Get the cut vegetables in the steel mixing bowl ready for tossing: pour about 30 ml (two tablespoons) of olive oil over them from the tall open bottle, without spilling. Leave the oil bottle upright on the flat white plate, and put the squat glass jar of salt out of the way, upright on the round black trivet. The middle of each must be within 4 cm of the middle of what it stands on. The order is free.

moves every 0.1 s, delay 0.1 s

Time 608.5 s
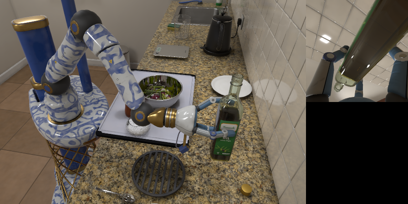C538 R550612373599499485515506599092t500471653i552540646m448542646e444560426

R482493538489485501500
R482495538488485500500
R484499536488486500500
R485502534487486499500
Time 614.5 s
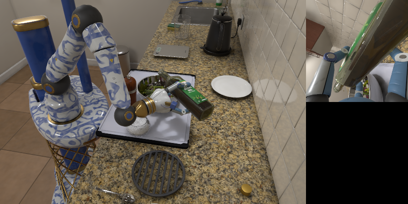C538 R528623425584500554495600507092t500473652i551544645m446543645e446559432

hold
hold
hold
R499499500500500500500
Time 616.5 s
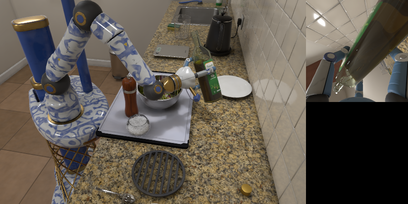C538 R553613449584500555453552572092t500473652i551543645m447543645e445558439

R532490529514500509500
R534492530514500509500
R534496531513500509500
R534499530512500508500
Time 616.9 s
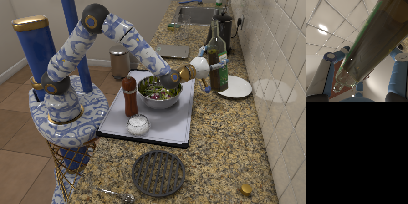C538 R568610462583500555447528580092t500473653i551543646m447543645e450561443

R533502530510501506500
R532506529508501505500
R530509527507500505500
R528511525506500504500
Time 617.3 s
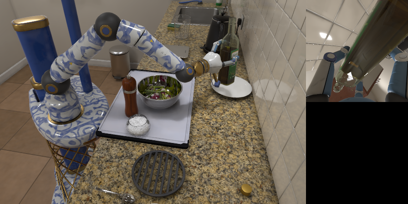C538 R583612476583500555445510583092t500473653i551543646m447543645e459569446

R525514522506501503500
R522516520505500503500
R517518516504500502500
R513519511502501501500
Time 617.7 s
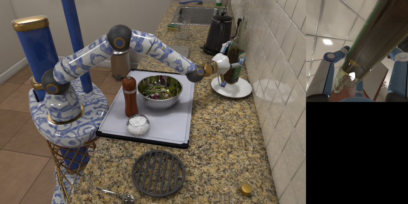C538 R594619486583500556444499583092t500473653i551543646m447543645e468581449

R507518506501500501500
R503516503
R500513501
R499510501
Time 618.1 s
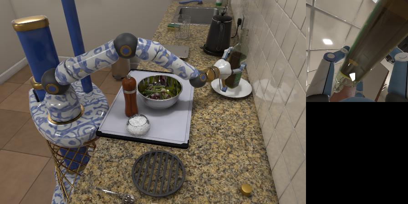C538 R597628488583500556444497583092t500473653i551543646m447543645e473589450

R499508500501501500500
R499506499
R499502500
hold
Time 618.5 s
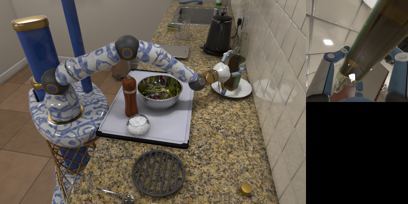C538 R597631488584499555445497583092t500473653i551543646m447543645e474591451

hold
hold
hold
hold
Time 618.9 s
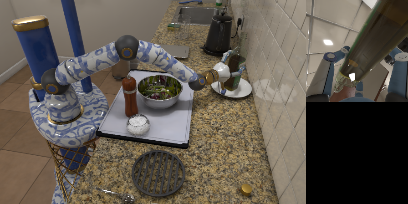C538 R597631488584500555445497583092t500473653i551543646m447543645e474591451

hold
hold
hold
hold
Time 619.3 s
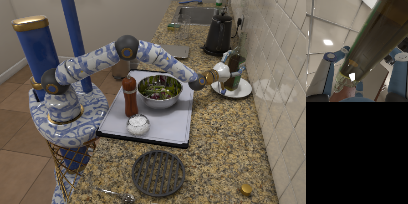C538 R597631488584500555445497584092t500473653i551543646m447543645e474591451

hold
hold
hold
hold
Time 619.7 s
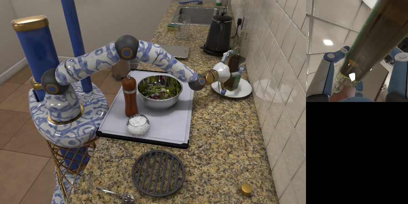C538 R597631488584500555445497584092t500473653i551543646m447543645e474591451

hold
hold
hold
hold
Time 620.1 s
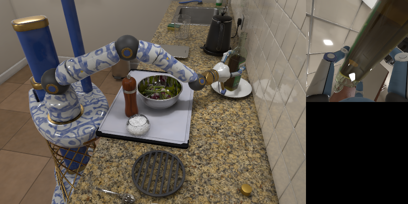C538 R597631488584500555445497584092t500473653i551543646m447543645e474591451

hold
hold
hold
hold
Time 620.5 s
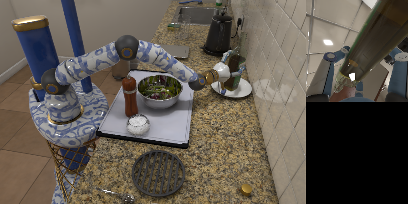C538 R597631488584500555445497584092t500473653i551543646m447543645e474591451

hold
hold
hold
hold
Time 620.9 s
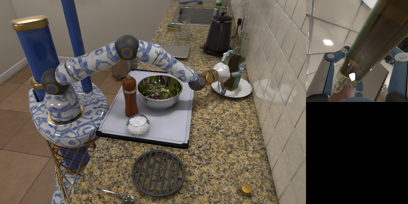C538 R597631488584500555445497584092t500473653i551543646m447543645e474591451

R500494500
R499486499
R497474498
R493467495499499499500
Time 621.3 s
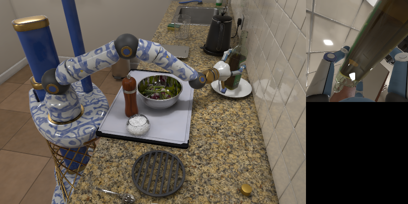C538 R597628488584500555445497584092t500473653i551543646m447543645e473590451

R483466487497500497500e484471498
R473469478495500496500e478465496
R466473472493500495500
R463479469492500495500
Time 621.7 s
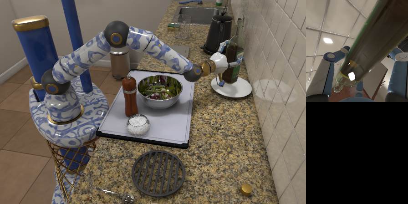C538 R588615481583500555445504583092t500473653i551543646m447543645e466578449

R461485467491500494500
R460489467490500494500
R460494466489500493500
R459498467488499492500
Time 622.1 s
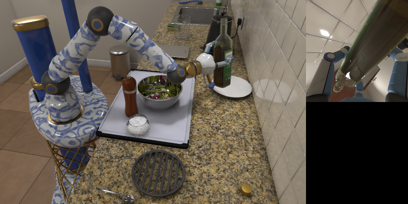C538 R568610465584500554447524582092t500473653i551543646m447543645e451562444

R460503466487499491500
R460507467486499490500
R461511468485500490500
R463513469485500490500
